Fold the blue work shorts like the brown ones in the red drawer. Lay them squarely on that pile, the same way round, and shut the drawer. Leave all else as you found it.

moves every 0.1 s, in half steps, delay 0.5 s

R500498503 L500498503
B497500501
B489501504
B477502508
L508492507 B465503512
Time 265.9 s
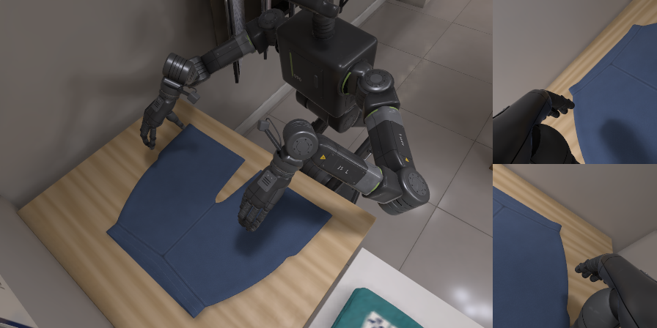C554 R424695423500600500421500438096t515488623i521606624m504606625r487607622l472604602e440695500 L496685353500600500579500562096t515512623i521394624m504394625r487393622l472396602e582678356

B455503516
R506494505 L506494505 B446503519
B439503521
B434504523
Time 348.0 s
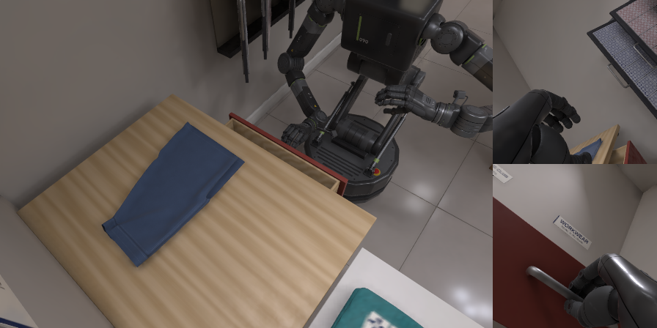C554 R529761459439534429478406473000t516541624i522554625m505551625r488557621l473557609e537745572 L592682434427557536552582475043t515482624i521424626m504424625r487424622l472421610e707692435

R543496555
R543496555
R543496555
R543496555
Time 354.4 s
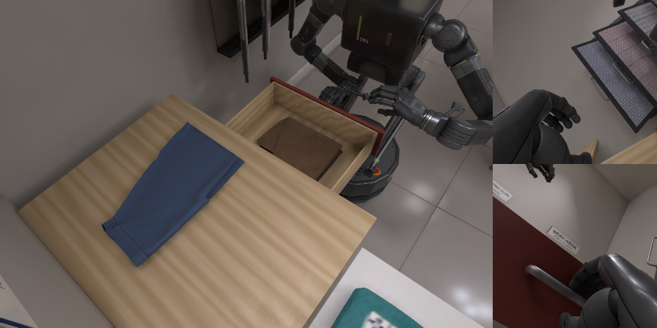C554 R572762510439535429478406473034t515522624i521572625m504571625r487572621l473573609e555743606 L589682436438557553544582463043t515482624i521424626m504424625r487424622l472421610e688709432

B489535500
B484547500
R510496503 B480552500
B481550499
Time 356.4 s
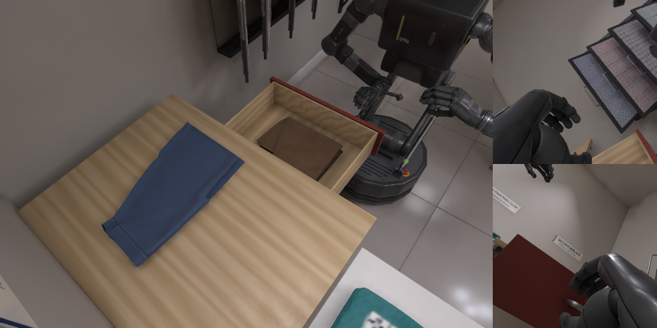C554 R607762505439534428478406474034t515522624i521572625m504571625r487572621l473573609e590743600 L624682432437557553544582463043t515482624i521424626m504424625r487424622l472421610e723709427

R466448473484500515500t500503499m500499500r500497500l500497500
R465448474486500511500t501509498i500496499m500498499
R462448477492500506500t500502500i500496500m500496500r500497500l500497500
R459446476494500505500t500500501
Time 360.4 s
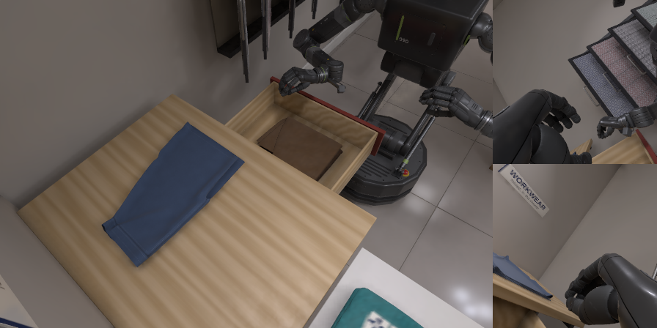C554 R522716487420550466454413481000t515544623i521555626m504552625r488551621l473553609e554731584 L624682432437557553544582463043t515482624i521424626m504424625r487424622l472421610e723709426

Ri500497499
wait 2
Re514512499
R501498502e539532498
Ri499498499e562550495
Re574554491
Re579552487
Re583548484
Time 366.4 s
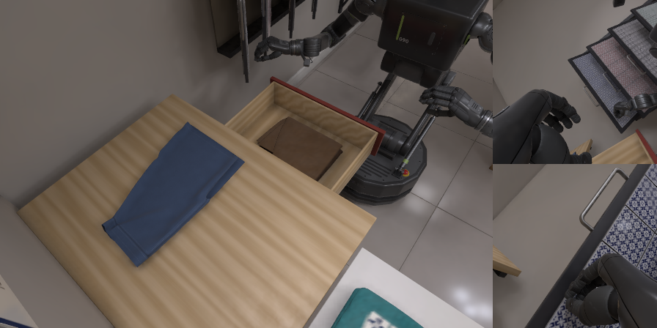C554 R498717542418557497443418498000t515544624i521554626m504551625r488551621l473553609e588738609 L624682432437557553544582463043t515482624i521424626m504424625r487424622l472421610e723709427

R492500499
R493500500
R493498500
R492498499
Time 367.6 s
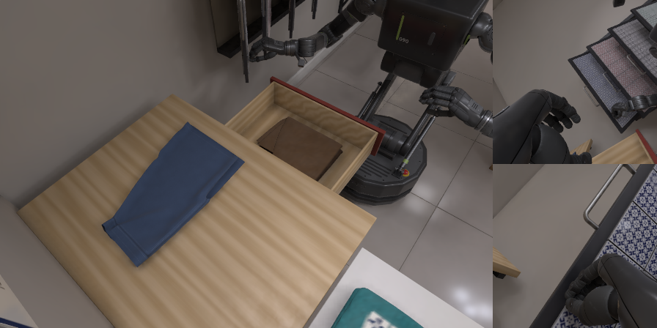C554 R493717542418557497443418498000t515544624i521554626m504551625r488551621l473553609e585738608 L624682432437557553544582463043t515482624i521424626m504424625r487424622l472421610e723709427

hold
R498500501
R496500501
R493500500
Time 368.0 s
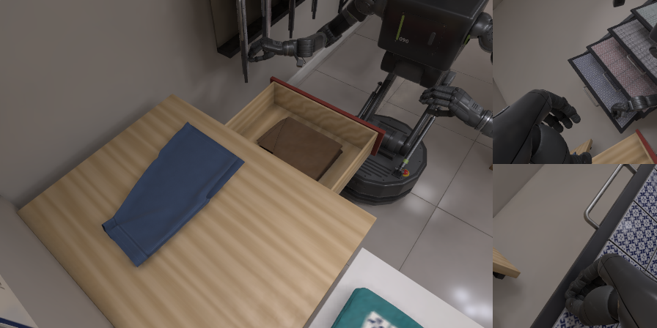C554 R491717542418557497443418498000t515544624i521554626m504551625r488551621l473553609e583737608 L624682432437557553544582463043t515482624i521424626m504424625r487424622l472421610e723709427

R490498500
R490498500
R491498502
R493498500
R491498502
R490500500
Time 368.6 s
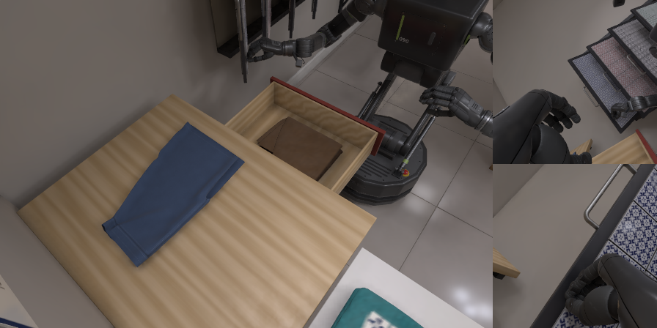C554 R491717542418557497443418498000t515544624i521554626m504551625r488551621l473553609e583737608 L624682432437557553544582463043t515482624i521424626m504424625r487424622l472421610e723709427

R491500502
R493500500
R493498500
R490498500
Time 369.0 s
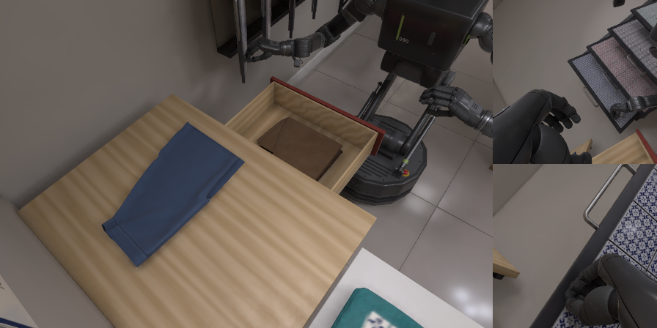C554 R489717542418557497443418498000t515544624i521554626m504551625r488551621l473553609e582737607 L624682432437557553544582463043t515482624i521424626m504424625r487424622l472421610e723709427

R490498500
R491500502
R491500502
R491498502
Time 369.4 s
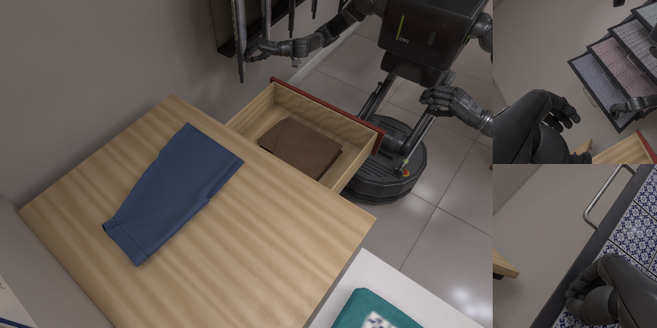C554 R487717542418557497443418498000t515544624i521554626m504551625r488551621l473553609e581737607 L624682432437557553544582463043t515482624i521424626m504424625r487424622l472421610e723709427

R490498500
R491498502
R493500500
R493498500
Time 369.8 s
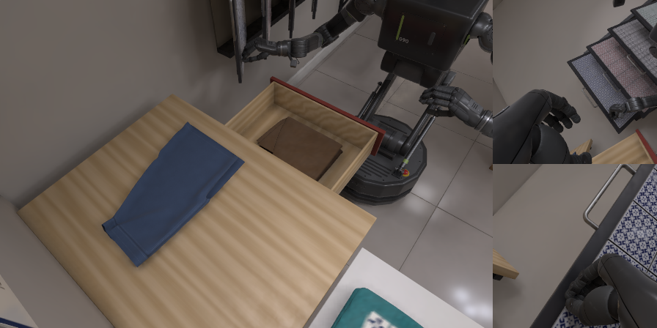C554 R485717542418557497443418498000t515544624i521554626m504551625r488551621l473553609e580737607 L624682432437557553544582463043t515482624i521424626m504424625r487424622l472421610e723709427

hold
hold
hold
R515500503 L498498494499496498500
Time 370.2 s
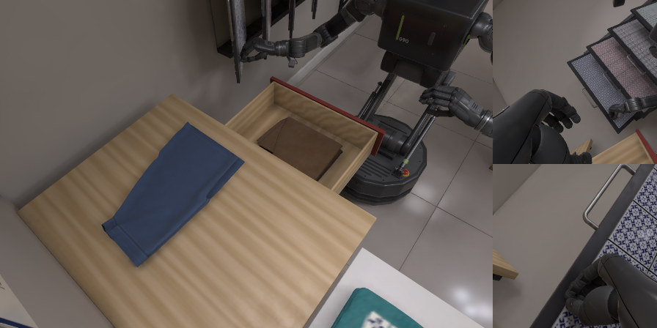C554 R484717542418557497443418498000t515544624i521554626m504551625r488551621l473553609e579736606 L624682432437557553544582463043t515482624i521424626m504424625r487424622l472421610e723709427

R531500504e517500512 L495500486499490496500t500501500i500499500m500499500r500499500
R546498497 L490500477498484494500
R552496485500496497500 L488500471498480491500l500499500
R548494471502492496500 L487500467497476490500
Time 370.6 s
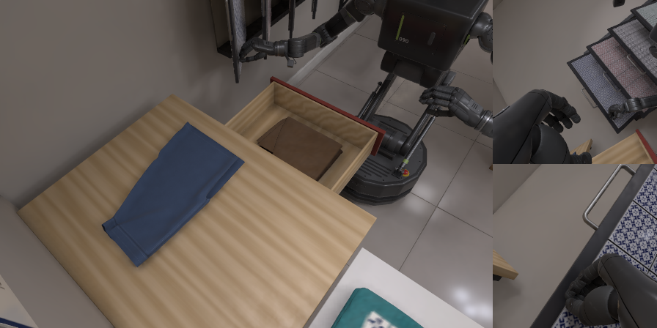C554 R483717542418557497443418498000t515544624i521554626m504551625r488551621l473553609e578736606 L624682432437557553544582463043t515482624i521424626m504424625r487424622l472421610e723709427

R540492457501488494500 L486502468497476490500t500501500r500499500
R534488446501484494500e480498490 L484504469495476491500
R533488442501482494500e472496486 L484504469495476491500i500499500m500499500l500499500
R532486440501482494500e470496480 L486504468497476490500
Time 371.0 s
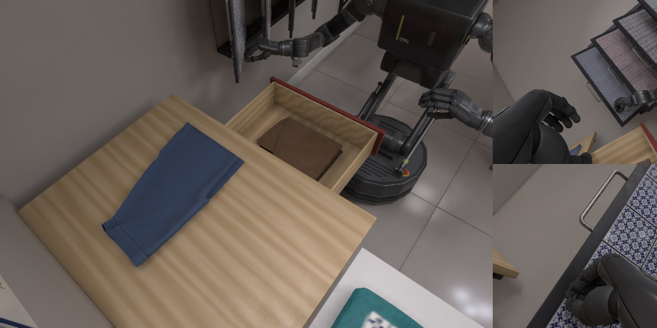C554 R491717541418558496442418498000t515544624i521554626m504551625r488551621l473553609e582737608 L622682428435560546550580466045t515483624i521423626m504423626r487423622l472421610e724707426

R531486438501484492500e468502472 L485504471497476490500t500501500
R528486438501484492500e466500468 L485504471497476490500
R526490439501484492500 L484506472496476488500r500499500
R522492440503484490500 L484504472495476491500
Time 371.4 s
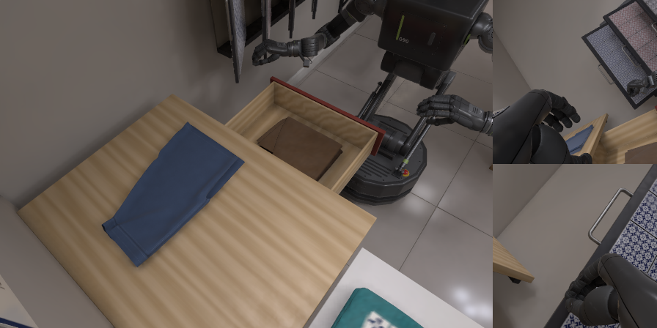C554 R497715533421560490440420492000t515544624i521554626m504551625r488551621l473553609e581737606 L619683422433565536560576473045t515484624i521423626m504423626r487422622l472420610e726704425

R519492440506484488500 L484504472495476491500t500501500i500499500m500499500l500499500
R512494437507484487500 L484506472497476490500
R508494435507484487500 L484506472497476490500r500499500
R504494434505484486500 L482508473495476491500
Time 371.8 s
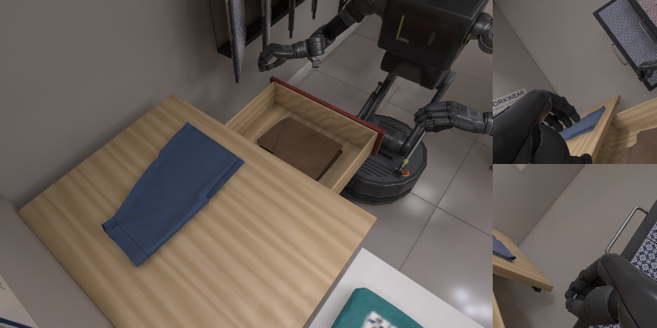C554 R504713519426565481437424484000t515544624i521554626m504551625r488551621l473553609e574738600 L616685414434572522570569483047t515484624i521422626m504422626r487422622l472420610e728698424

R503494432505484486500e459490443 L483508475495476491500i500499500
R502494430505484486500 L482508476496476488500
R499494430507484487500 L483506475496476488500t500501500m500499500l500499500
R496494430506484485500 L483506475499478488500
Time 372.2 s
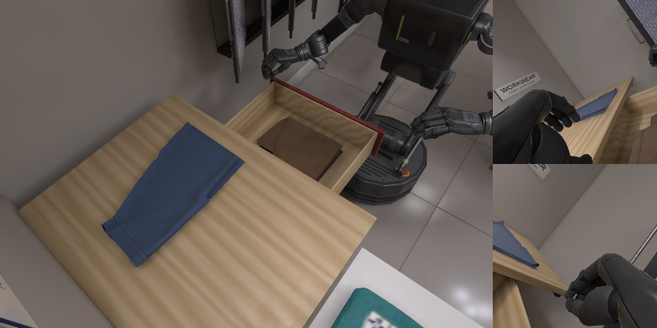C554 R507712507433571478434429475000t515544624i521554626m504551625r488551621l473553609e568738593 L613686409436576511576565492048t515485624i521422626m504421626r487421622l472419610e729695423

R492496431505484486500 L483506475501478489500i500499500r500499500
R490496432505484486500 L482508476506478488500
R490496435506484488500 L482508476506478488500t500501500l500499500e472492486
R490494435506484488500 L482510476506478488500
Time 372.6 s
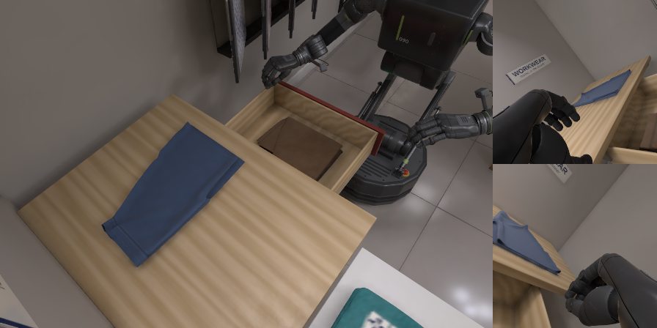C554 R508712491444578474430438464000t515544624i521554626m504551625r488551621l473553609e558735577 L609689402442581497581558505049t515485624i521421626m504421626r487420622l472419610e726691421

R490496437506486488500 L482510476505478486500m500499500r500499500
R487496437507488487500 L482512476505478486500
R485500438509488488500 L483510478505478486500t500501500i500499500
R484500437509488488500 L481512479506478488500
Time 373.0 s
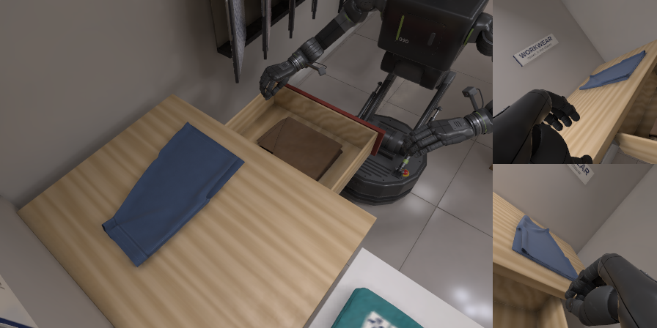C554 R506712477455585472429447454000t515544624i521554626m504551625r488551621l473553609e553732565 L605691396450586492584551519051t515486624i521420626m504420626r487420622l472418610e721690418

R484502437510490490500 L480512477506480488500m500499500l500499500
R481502436510490490500 L480514477505480486500
R480506437510488490500 L483514478505478486500i500499500r500499500
R477508437509488488500 L483514478505478486500
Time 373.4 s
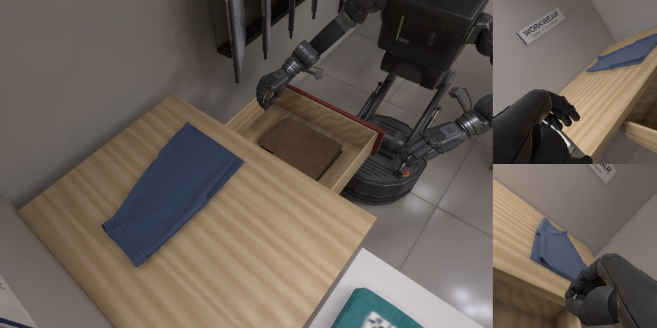C554 R504712464465590473430456444000t515544624i521554626m504551625r488551621l473553609e549727553 L602694391460591489584542534052t515487624i521420626m504419626r487419622l472417610e714690416

R475508438509490488500 L481516479506478488500t500501500
R472510438510490490500 L481516479506478488500
R472510438510490490500 L481516479503480488500m500499500r500499500l500499500
R473510442508490491500 L483514481503482488500
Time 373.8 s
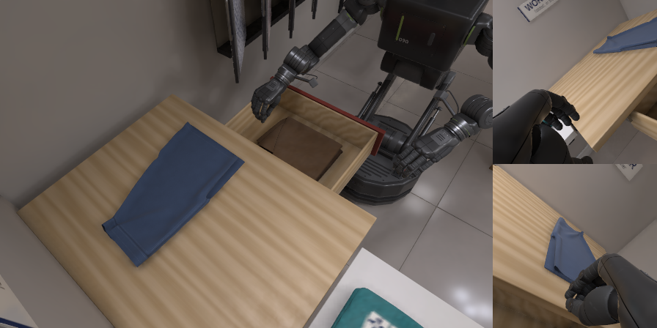C554 R501713453473593477431464437000t515544624i521554626m504551625r488551621l473553609e547722544 L599697387468594488582534545053t515487624i521419626m504419626r487419622l472416610e708689415

R475508451507492492500 L486512485504484489500
R480506465505494494500 L490510490504486492500
R487502477504496495500 L492504493502490496500
R493500490 L496500498
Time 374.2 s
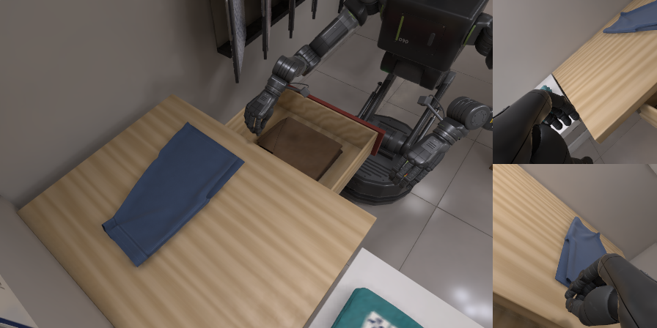C554 R495716438483597483434476429000t515544624i521554626m504551625r488551621l473553609e546711529 L595701381480597487576523560054t515488624i521419626m504418626r487418622l472416610e696689413

L498500501499498498500
R500498503
hold
L501496502
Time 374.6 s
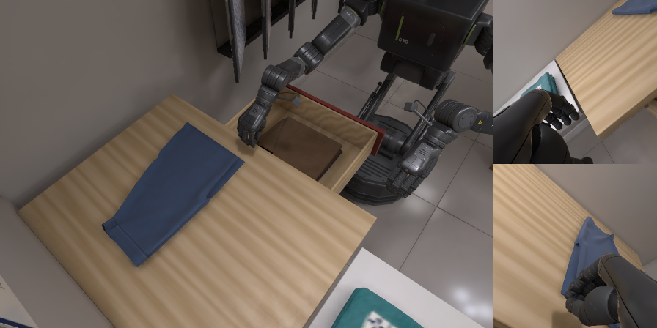C554 R491718431489598487436483425000t515544624i521554626m504551625r488551621l473553609e546703521 L593704379487598488572518567055t515488624i521419626m504418626r487417622l472415610e691688413

hold
hold
L504496502
hold
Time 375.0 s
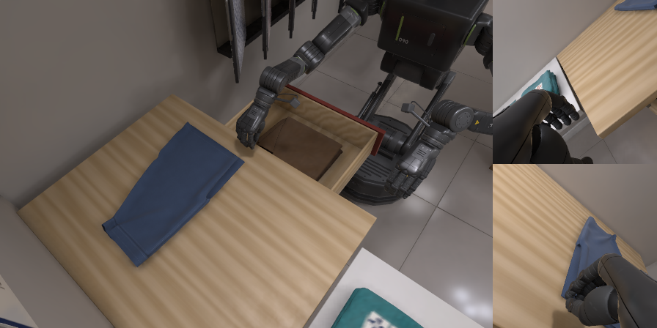C554 R491718430489599487436483425000t515544624i521554626m504551625r488551621l473553609e547701519 L593704378488599488571517568055t515488624i521419626m504418626r487417622l472415610e689688413

L502496503
hold
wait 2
B506500500
B516500500
